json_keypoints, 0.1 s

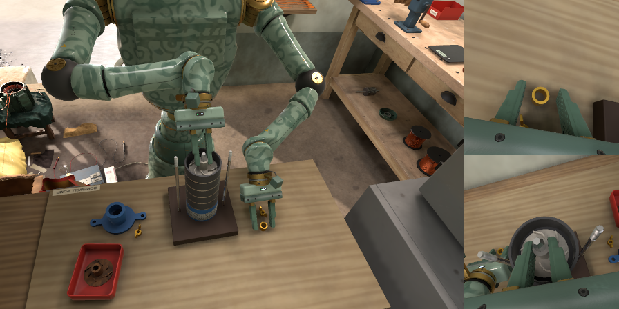R 552 -2 249, 71 0 -70, -1 -100 -1, 18. L 636 164 32, 71 0 -70, 0 -100 0, 42. Base. Camera 998 -91 782, -63 22 -74, 23 97 10
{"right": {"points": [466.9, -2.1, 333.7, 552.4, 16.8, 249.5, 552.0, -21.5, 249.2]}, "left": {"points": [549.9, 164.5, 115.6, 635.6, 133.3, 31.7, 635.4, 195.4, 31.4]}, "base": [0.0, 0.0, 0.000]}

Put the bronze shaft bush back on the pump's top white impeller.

{"right": {"points": [467.6, -1.7, 330.2, 552.4, 8.3, 245.3, 552.2, -11.7, 245.1]}, "left": {"points": [550.3, 164.7, 115.2, 636.1, 133.3, 31.4, 635.9, 195.4, 31.0]}, "base": [-0.1, 0.0, 0.000]}
